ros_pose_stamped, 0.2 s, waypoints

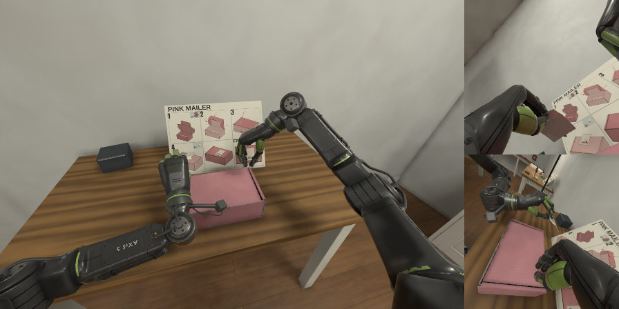R 535 -187 979, -9 10 -99, 35 94 7, 4, tips 15 37 124, 21 56 125, 4 57 125, -12 57 122, -27 59 109. L 576 26 1003, 96 3 -29, -29 -1 -96, 0, tips 16 -40 124, 21 -51 125, 5 -51 125, -13 -47 121, -28 -49 109. Base. Camera 109 -23 1334, 79 -20 -58, -25 -97 0
right_pose: {position: {x: 0.5348, y: -0.1872, z: 0.9794}, orientation: {x: -0.173, y: -0.982, z: -0.043, w: 0.055}}
right_gripper: {position: 0.0042}
right_thumb: {thumb_x: 0.0151, thumb_y: 0.0372, thumb_z: 0.1243}
right_index: {index_x: 0.0207, index_y: 0.0561, index_z: 0.1249}
right_middle: {middle_x: 0.0037, middle_y: 0.0566, middle_z: 0.1250}
right_ring: {ring_x: -0.0122, ring_y: 0.0573, ring_z: 0.1216}
right_little: {little_x: -0.0273, little_y: 0.0589, little_z: 0.1094}
left_pose: {position: {x: 0.5757, y: 0.0262, z: 1.0026}, orientation: {x: -0.576, y: 0.560, z: -0.416, w: 0.426}}
left_gripper: {position: 0.0000}
left_thumb: {thumb_x: 0.0156, thumb_y: -0.0403, thumb_z: 0.1235}
left_index: {index_x: 0.0214, index_y: -0.0511, index_z: 0.1252}
left_middle: {middle_x: 0.0047, middle_y: -0.0513, middle_z: 0.1250}
left_ring: {ring_x: -0.0125, ring_y: -0.0468, ring_z: 0.1209}
left_little: {little_x: -0.0277, little_y: -0.0490, little_z: 0.1093}
base: {forward: 0.0000, left: 0.0000, turn_left: 0.000}

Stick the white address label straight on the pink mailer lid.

right_pose: {position: {x: 0.5348, y: -0.1875, z: 0.9793}, orientation: {x: -0.173, y: -0.982, z: -0.043, w: 0.055}}
right_gripper: {position: 0.0044}
right_thumb: {thumb_x: 0.0152, thumb_y: 0.0364, thumb_z: 0.1238}
right_index: {index_x: 0.0207, index_y: 0.0562, index_z: 0.1249}
right_middle: {middle_x: 0.0038, middle_y: 0.0567, middle_z: 0.1250}
right_little: {little_x: -0.0274, little_y: 0.0596, little_z: 0.1095}
left_pose: {position: {x: 0.5443, y: -0.0180, z: 1.0012}, orientation: {x: -0.566, y: 0.561, z: -0.425, w: 0.429}}
left_thumb: {thumb_x: 0.0186, thumb_y: -0.0513, thumb_z: 0.1195}
left_index: {index_x: 0.0204, index_y: -0.0436, index_z: 0.1221}
left_middle: {middle_x: 0.0047, middle_y: -0.0478, middle_z: 0.1233}
left_ring: {ring_x: -0.0119, ring_y: -0.0467, ring_z: 0.1205}
left_little: {little_x: -0.0277, little_y: -0.0498, little_z: 0.1093}
base: {forward: -0.0001, left: 0.0000, turn_left: 0.000}
